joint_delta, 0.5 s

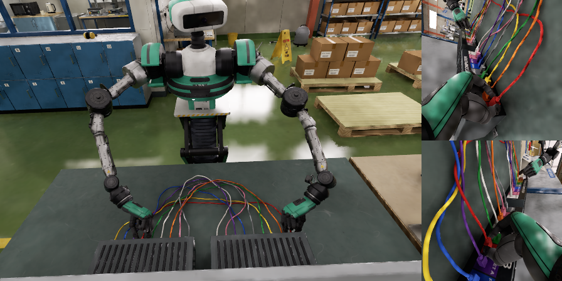R joints 78 42 -116 64 -3 21 22, 621 -218 45, 71 0 -71, -7 100 -6, 6, tips 16 31 124, 16 61 125, 7 45 63, -10 42 56, -22 41 51. L joints 70 38 -97 36 -27 52 44, 622 313 46, 50 -4 -86, 3 100 -3, 5, tips 18 -34 124, 17 -63 125, 6 -45 63, -10 -43 56, -22 -42 51. Torso joints 337. Base. Camera 1079 38 795, -81 0 -59, 2 100 -3

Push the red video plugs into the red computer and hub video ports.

R509480483472490516508494t503532486i505468484m500500500r500500500l500500500 L508464491447486516497495t502467485i504531485r500500500l500500500 B500500500
